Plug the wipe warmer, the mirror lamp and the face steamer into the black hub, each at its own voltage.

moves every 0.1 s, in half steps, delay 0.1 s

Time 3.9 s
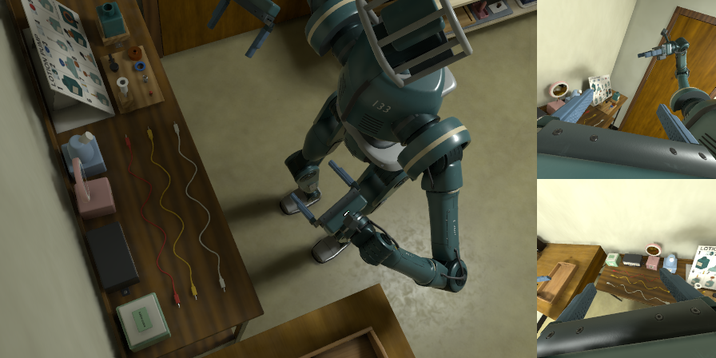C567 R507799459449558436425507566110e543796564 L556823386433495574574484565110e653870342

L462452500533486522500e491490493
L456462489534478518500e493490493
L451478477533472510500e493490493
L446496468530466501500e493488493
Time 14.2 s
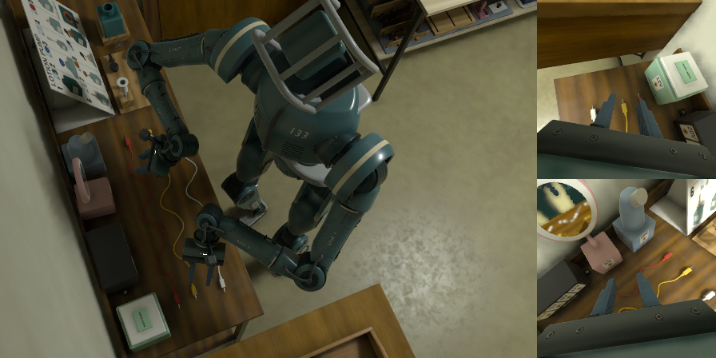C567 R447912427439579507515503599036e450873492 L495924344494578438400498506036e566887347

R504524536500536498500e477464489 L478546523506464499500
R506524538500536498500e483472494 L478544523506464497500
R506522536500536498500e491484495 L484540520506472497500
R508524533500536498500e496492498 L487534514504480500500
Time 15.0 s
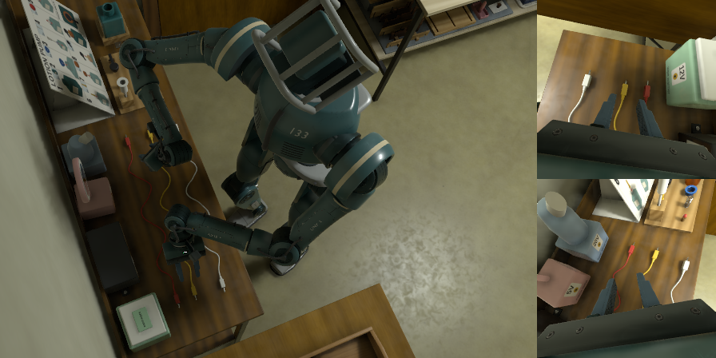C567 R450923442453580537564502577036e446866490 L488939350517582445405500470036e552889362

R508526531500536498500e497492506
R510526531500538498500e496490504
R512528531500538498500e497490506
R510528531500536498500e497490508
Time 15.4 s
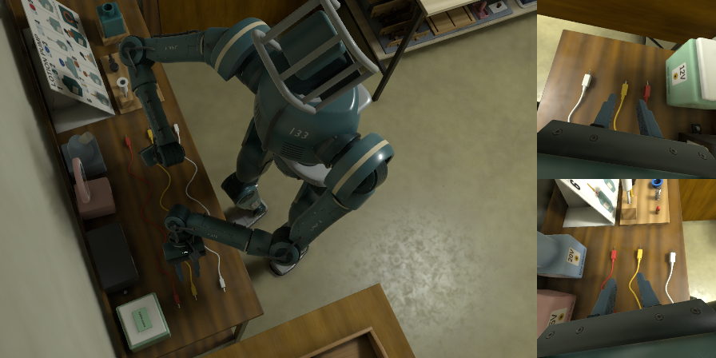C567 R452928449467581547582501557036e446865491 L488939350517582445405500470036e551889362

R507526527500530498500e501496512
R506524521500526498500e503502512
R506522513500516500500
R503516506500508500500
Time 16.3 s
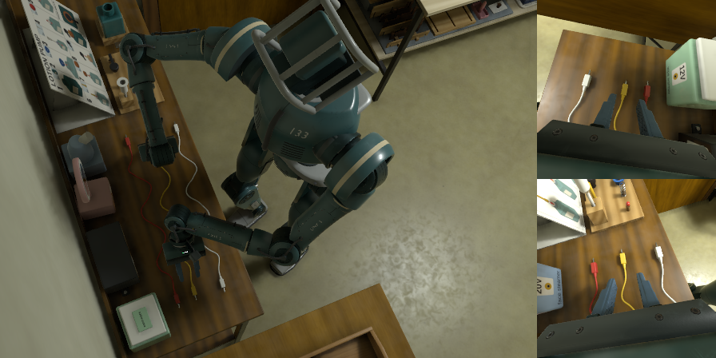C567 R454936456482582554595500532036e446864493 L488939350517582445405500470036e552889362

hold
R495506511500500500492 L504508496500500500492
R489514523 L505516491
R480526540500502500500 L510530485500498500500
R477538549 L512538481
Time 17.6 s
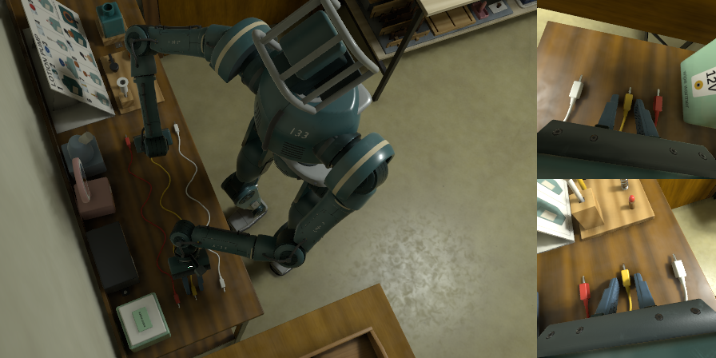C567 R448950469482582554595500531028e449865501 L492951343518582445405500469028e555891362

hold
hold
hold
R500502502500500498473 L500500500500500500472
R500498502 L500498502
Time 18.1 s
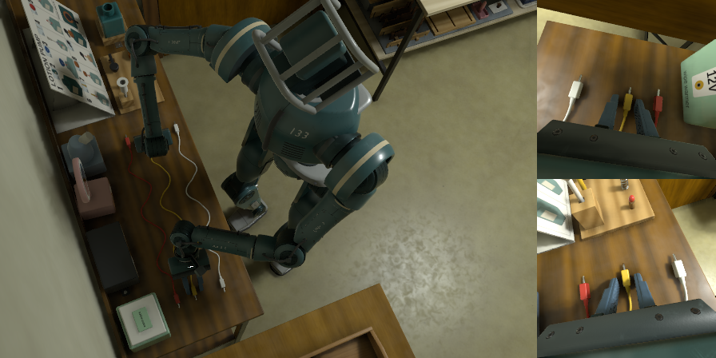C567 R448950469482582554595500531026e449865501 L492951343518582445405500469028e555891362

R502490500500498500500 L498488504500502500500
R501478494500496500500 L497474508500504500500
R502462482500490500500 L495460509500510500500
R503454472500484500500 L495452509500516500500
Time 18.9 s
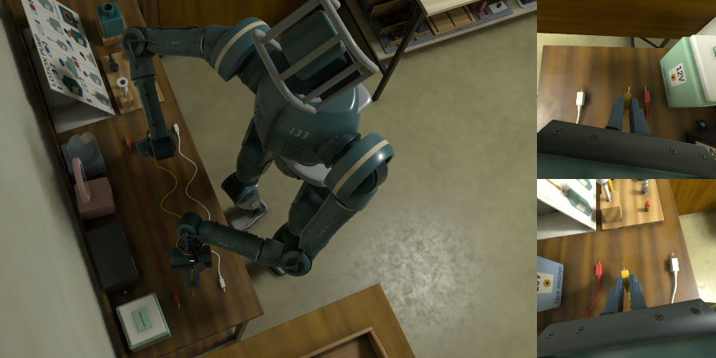C567 R449940459471582549586500550011e447863498 L491940344505582443400500491011e559890356

R499494442500464500500 L494494483498538500500
R501494441500462500500 L496496484500538500500
R501496441500462500500e493502458 L496498482500538500500
R501498439498464500500e495500458 L496500482500538500500
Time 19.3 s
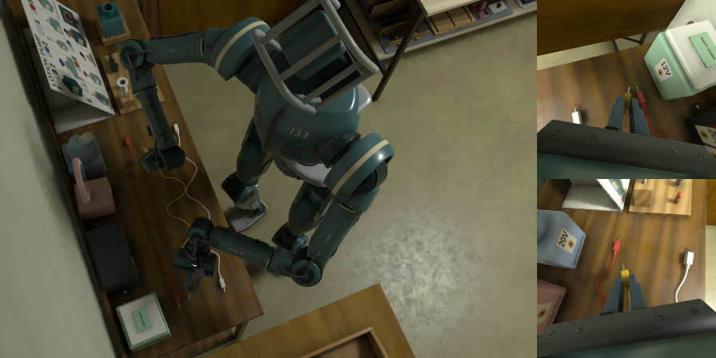C567 R449939445457582539567500575011e445865487 L489939340487582444403500523011e568888347

R501500439498464500500 L494498485500538500500
R503500439498464500500 L494498485500538500500
R503500439500464500500 L496500484498538500500
R503500439500464500500 L496500484498538502500
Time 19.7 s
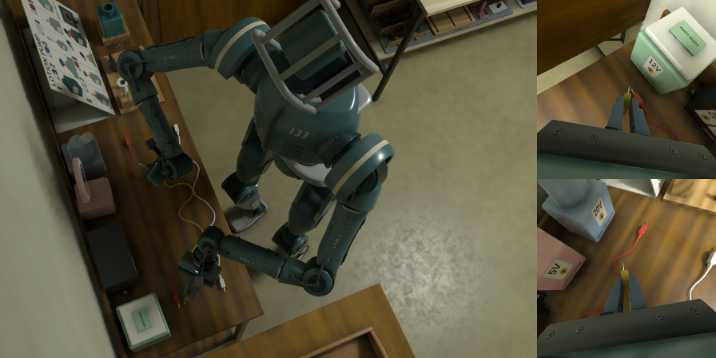C567 R449939433450582527548500588011e445866481 L488939337474582449411500546011e573885342

R503500439500462500500 L496502486500538500500
R503500439500462500500 L496502486500538500500
R503500437498464500500 L496502486500538500500
R505500439498464498500 L496504486500538500500
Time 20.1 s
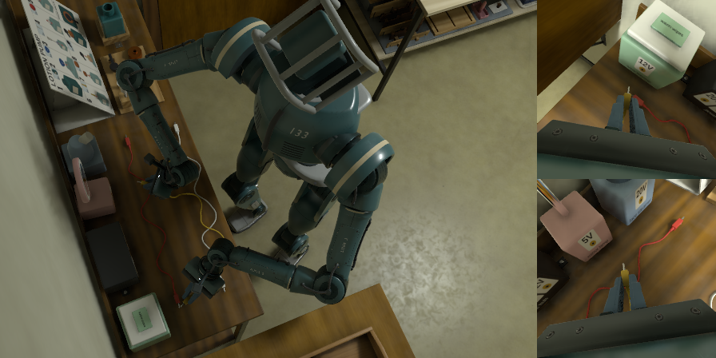C567 R450938420444582513522500598011e445866473 L488940334460582458428500569011e579881336

R505502439500464500500 L496506486500538500500
R505504439500464500500 L496506486500536500500
R507504439500462500500 L492506487500532500500
R505504439498464500500 L486508487500528500500
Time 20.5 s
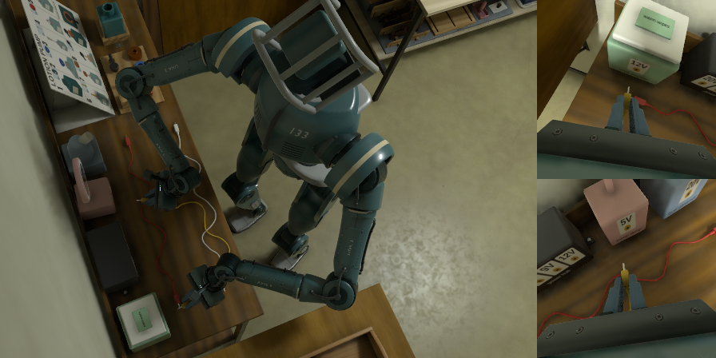C567 R451939407443582497495500600011e445865467 L487941331451582471449500586011e584876331

R505506441498464500500 L476508485500518500500
R505506441500464498500 L468508484500508500500
R496506446500472498500 L473504489
R485506455500478500500 L483502494
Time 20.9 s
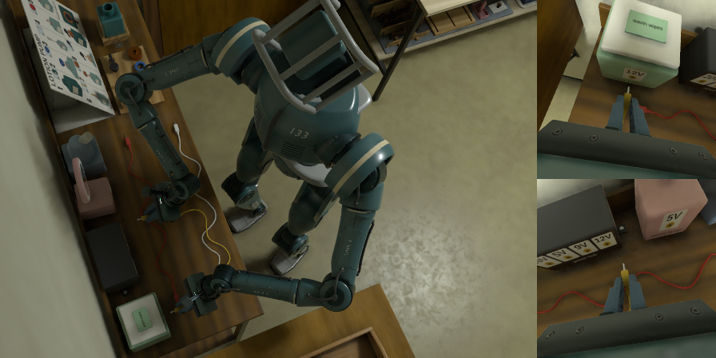C567 R452940394446582482469500595011e446864462 L481942327448582477459500591011e582874330

R477508470500488500500e497488488 L494500497
R472506481
R477504489
R487500493
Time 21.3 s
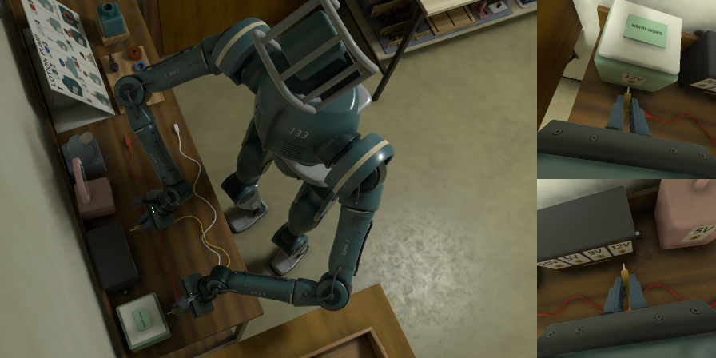C567 R446942388447582478462500592011e445862459 L480943327448582477459500591011e580874330

hold
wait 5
R498500500
R494500501
R488500499
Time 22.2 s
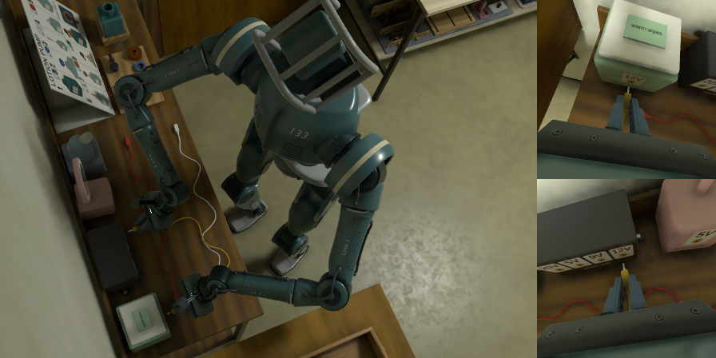C567 R446941388447582478462500592011e445862459 L480943327448582476459500591011e580874330

R486500498
R486500498
R486498498
R485498496
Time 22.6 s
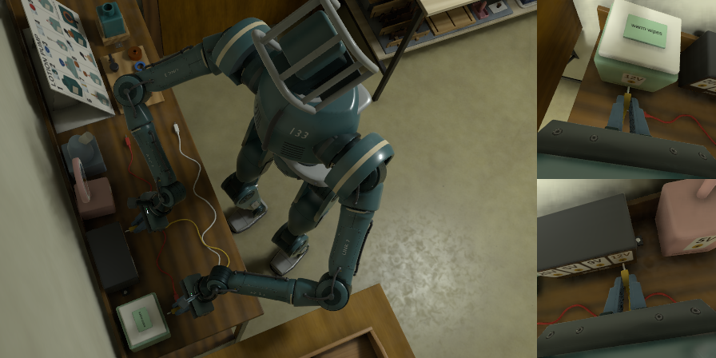C567 R443942387447582478462500593011e445861459 L480943327448582476459500591011e580874330

R485500494
R483500494
R479498494498500502500
R475498493498500504500
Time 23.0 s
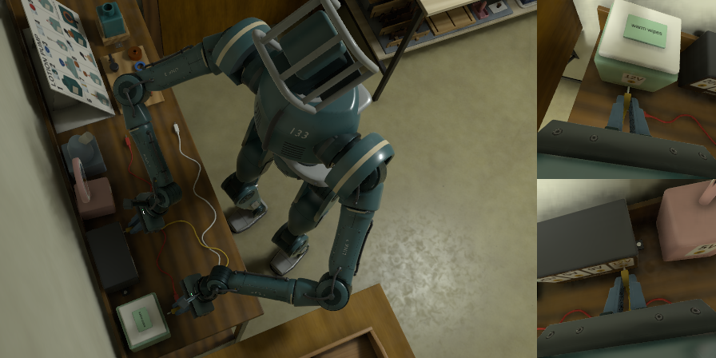C567 R440941386448582478462500592011e445860459 L480942327448582476459500591011e580874330

R471496493
R469496491
R469496493497502506500
R469494493497502508500
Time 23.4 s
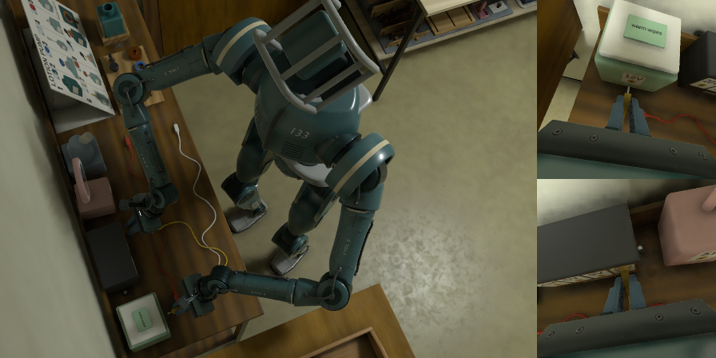C567 R439941386448583478461501592011e445860459 L480942327448582476459500591011e580874330

R469494493497502510500
hold
hold
hold
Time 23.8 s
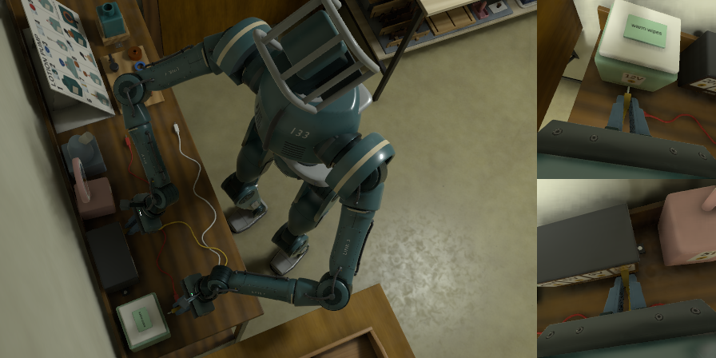C567 R439941386448582478461500592011e445860459 L480942327448582476459500591011e580874330

R473496495
R479496496497502506500
R488498497498502504500
R496498500500502502500
R500500502
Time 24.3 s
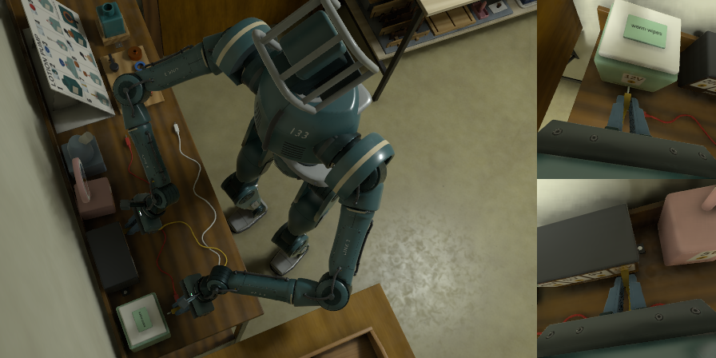C567 R439941386447582478462501592011e445860459 L480942327448582476459500591011e580874330

R504500504500500500500
L500500500
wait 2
R500500500500500500500
hold
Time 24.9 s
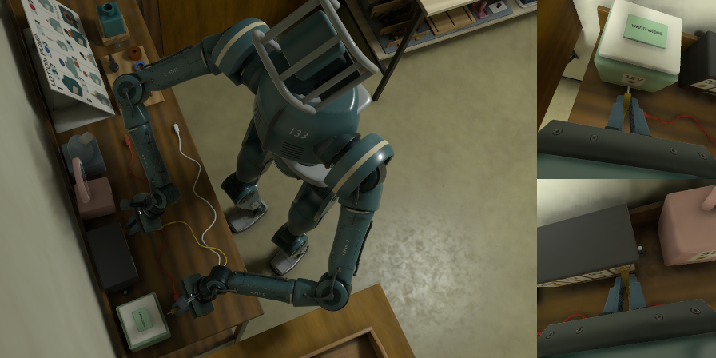C567 R439941386447582477462501592011e445861459 L480943327448582477459500591011e580874330

hold
hold
R502500502500500500516
hold
R504500504
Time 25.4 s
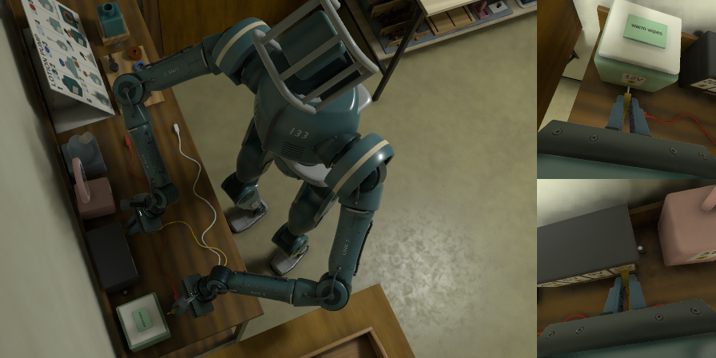C567 R439941386447582477462501592014e445861459 L480943327448582477459500591011e580874330

hold
hold
R500498500
R498494498
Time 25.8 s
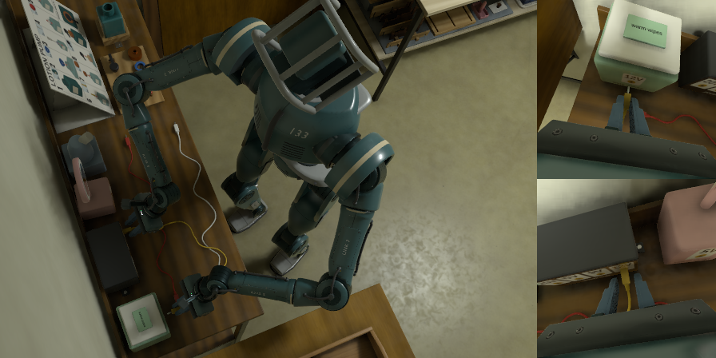C567 R439941386447582477462501592027e445861460 L480943327448582477459500591011e580874330

R500478500
R504462500500500500473
R509448491500498500500
R513444474498494498500
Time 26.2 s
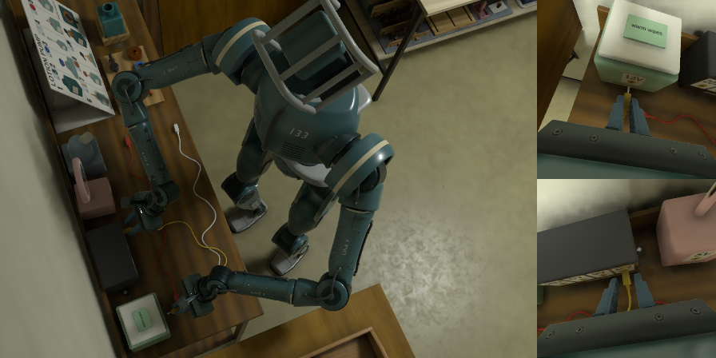C567 R440937386447582477462501592025e444859460 L480943327448582477459500591011e580874330

R516452446494486497500
R521466417489480495500
R525474399487476495500
R526478392485474496500
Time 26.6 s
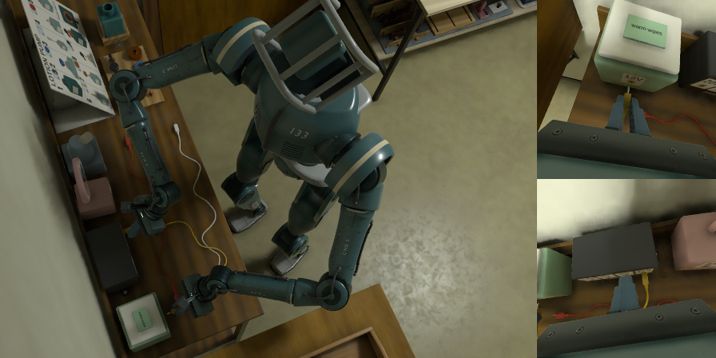C567 R443927375451582469453506588000e444855456 L480943327448582476459500591011e580874330

R526478388485472496500
R526480388485472494500
R526482390485472494500e526494443
R528484388483472494500
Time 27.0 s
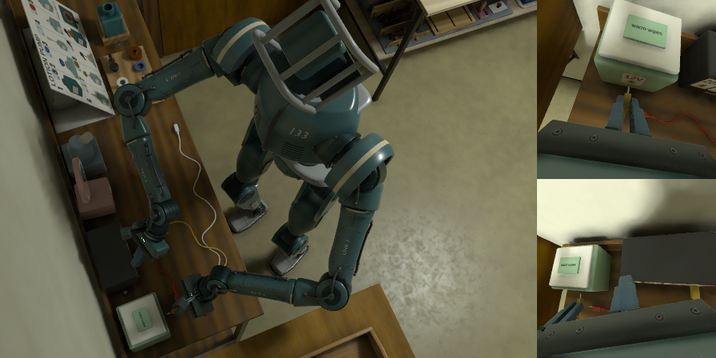C567 R448922352462579453438516576000e448854445 L480943327448582476459500591011e580874330

R526486392485474496500
R525490399485476496500
R520502411487478495500
R516514430492484497500
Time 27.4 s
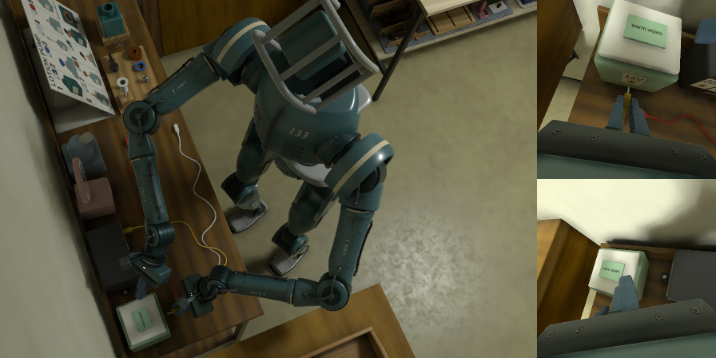C567 R454919329475575438425526561000e455854433 L480943327448582476459500591011e580874330

R507526457496492498500
R504532479498496500500
R501532494
R502524500
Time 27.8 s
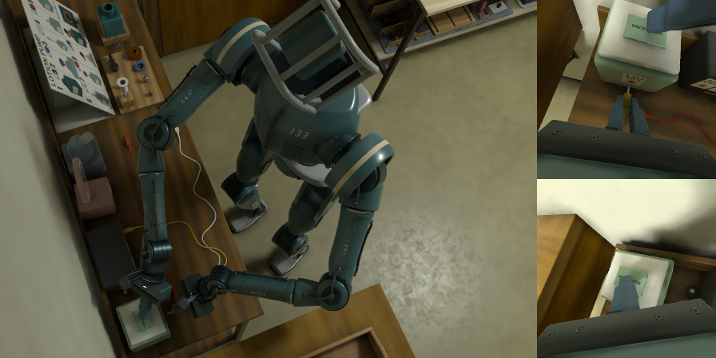C567 R456924318481572434421529554000e464858425 L480943327448582476459500591011e580874330

R504524502
R504528504502500498500
hold
hold
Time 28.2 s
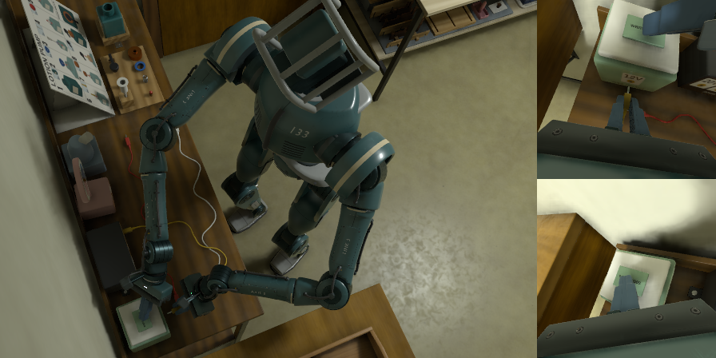C567 R456924318481571432420529553000e464858425 L480942327448582476459500591011e580874331

hold
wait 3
R504530502 L496504496
L492508497
R504532502 L487510495
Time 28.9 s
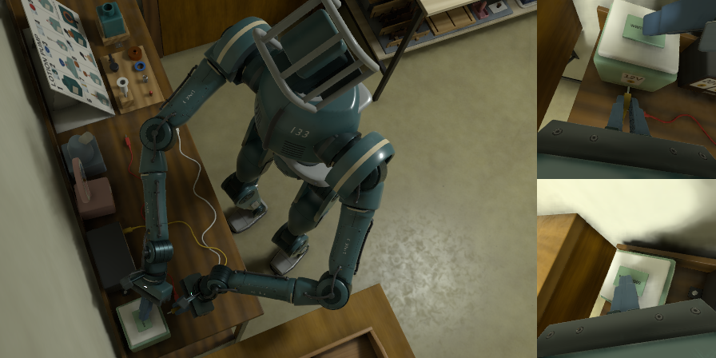C567 R456924318481571432420529553000e464859425 L480943327448582476459500591011e579874331

L487508493
R506532503 L487506493
L485504492
R508534503 L485502492
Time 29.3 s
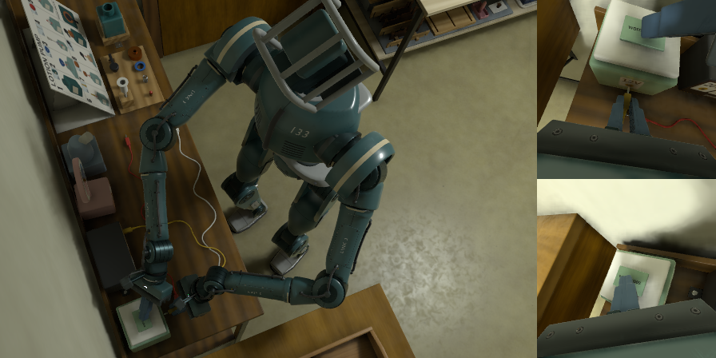C567 R456924318480571432420529553000e464859425 L478944327448582476459500591011e577875331

R511534505 L481500488498502502500
L472498485
R513534505 L466498482499500506500
R515534504 L457496479
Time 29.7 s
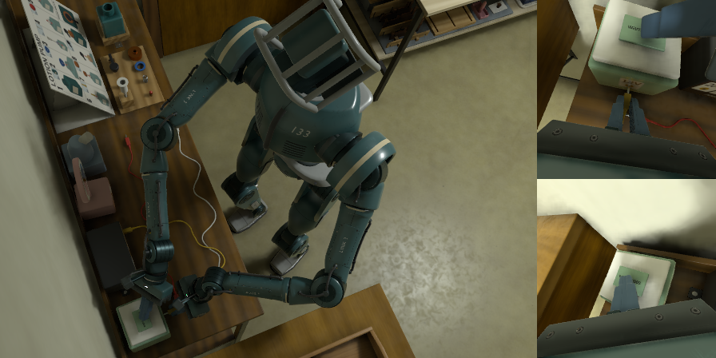C567 R456924318480570431420529553000e465859425 L478944327450583477459501591011e576874331

L453494475
L453492477495500511500
L470496487497500508500
L477496491497502510500
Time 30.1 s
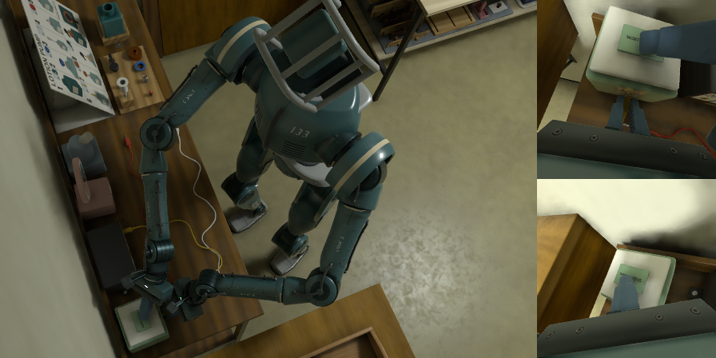C567 R456924318480570432420529553000e464859425 L473944324449583476459501591011e572874332

L477496491497502510500
hold
L477496489497500510500
hold
hold
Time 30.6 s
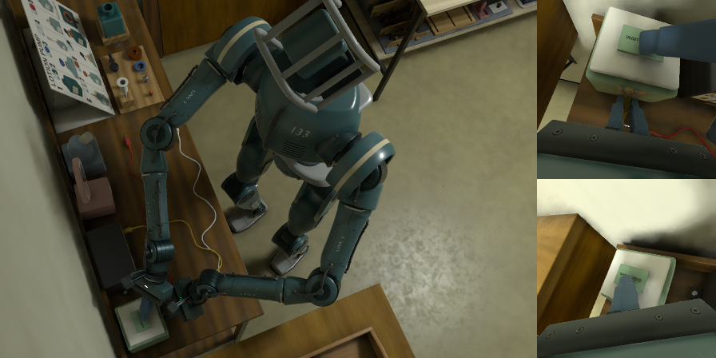C567 R456924318480570432420529553000e465859425 L473943324448582476459501591011e572874332

R513534505505494493500
R513534507505488493500 L475496489499500506500
R513536507506482495500 L475496489500500504500
R515536506507478495500 L475496489502502500500
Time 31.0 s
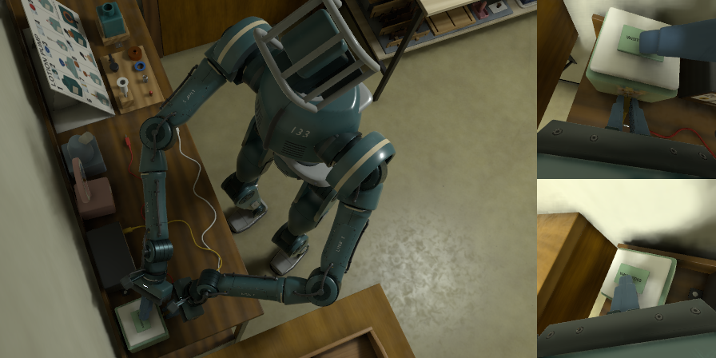C567 R456924318482570431418529550000e464859425 L473943324448582476459500591011e572874332

R515538506507482495500 L475494489502502498500
R515538506507488495500 L473494489500500498500
L477494491500500500500
R515540506 L475494491
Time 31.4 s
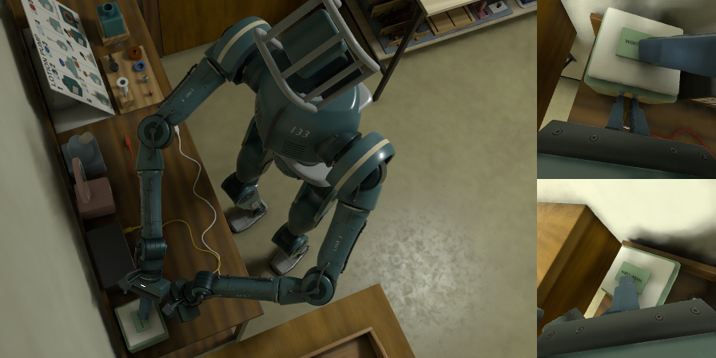C567 R456924318490570429413528540000e463858426 L472943324452585478459501591011e569872332

L473494489
R517540508
L470494487
R517540508507498493500
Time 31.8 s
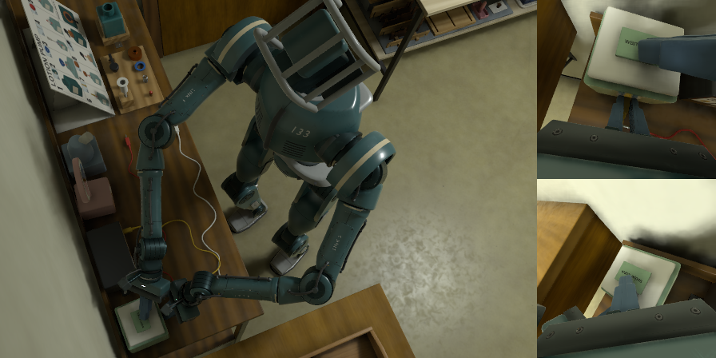C567 R456924318489570429413528540000e463858426 L472943324453586478459501591011e568872333

hold
hold
R515540506 L479496490
R511540505 L485498494
R506538503 L496500496498500504500
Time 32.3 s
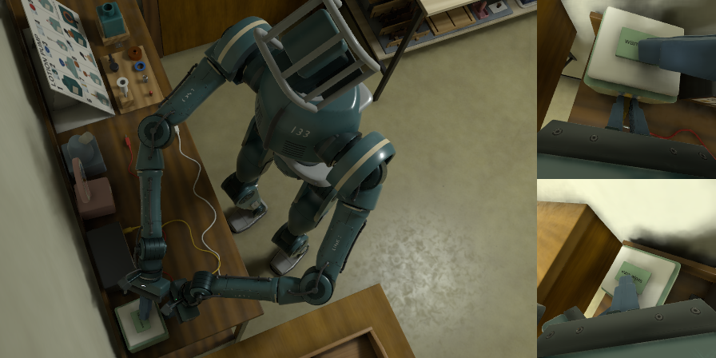C567 R456924318490570429413529540000e463858426 L472943324453585478459501591011e568872332

R502536502 L502500500
R498534500 L504502502
R496534500
hold
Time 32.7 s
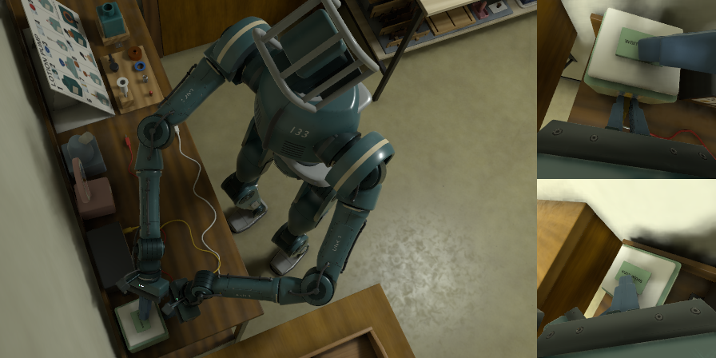C567 R456924318492571430413530540000e463858426 L472943324451584477459501591011e569873332

L506500501
hold
hold
L500504496500500500500
hold
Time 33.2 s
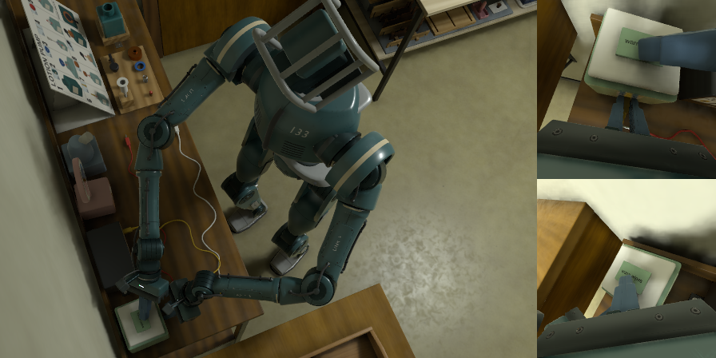C567 R456924318492571430413530540000e463858426 L472943324451584477459501591011e570873332

L500504496
hold
L498504496
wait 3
L498504496502500500516
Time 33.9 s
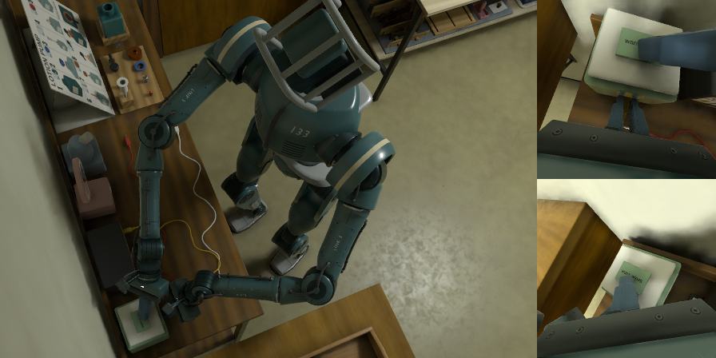C567 R456924318492571430413530540000e463858426 L472943324451584477459501591011e570873332

L500504498
L504502500
L506504499500500498500
hold
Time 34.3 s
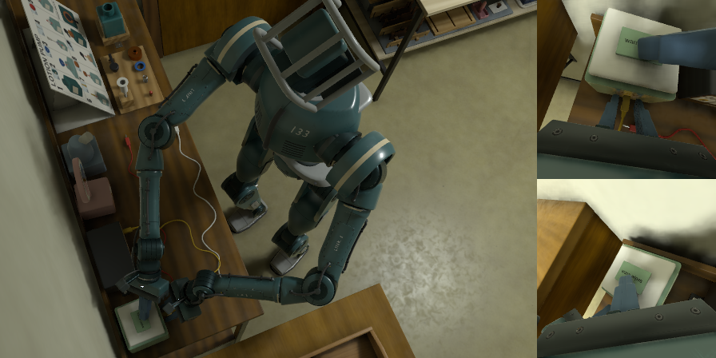C567 R456924318492571430413530540000e463858426 L473943324451584477459501591027e570873332

L498504496
L498500496
L500486496
L502468498502500500509
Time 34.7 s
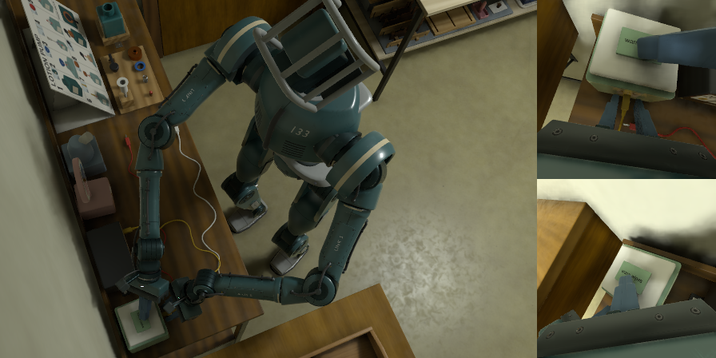C567 R456924318492571430413530540000e463858426 L473942324451584477459501591027e571872332

R498532500 L513454505502498500500
R498528498 L529450509500494500500
R498518500 L550454518498490502500
R498504502 L572462528498484504500
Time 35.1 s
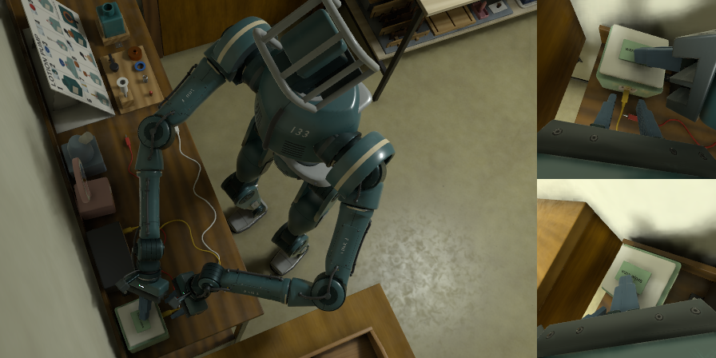C567 R456924318492571430413530540000e463858426 L478931326452584475456501590036e575869328

R499486508502502500500 L587470536498480504500
R500470518502504500536 L593470542497478506500
R502466532504512502500 L597468543497478506500
R501480548506520501500 L597470543499478506500
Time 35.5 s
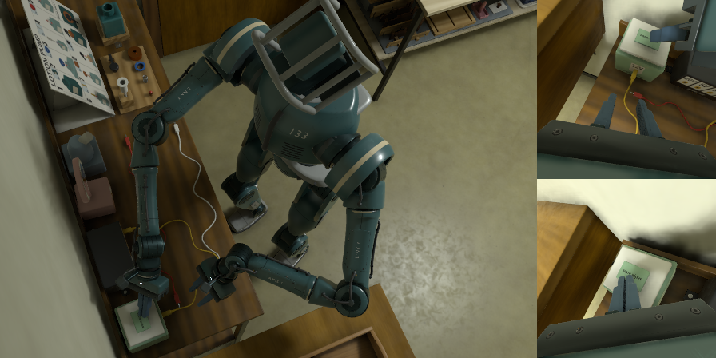C567 R457919322489573432415528544010e458854429 L499923335452581466443501582036e594869326

R500490556506528501500 L589476538498478504500
R499496563508532503500 L574480532498482504500
R501498566508536503500 L551488522498488502500
R501502566508536503500 L525496511
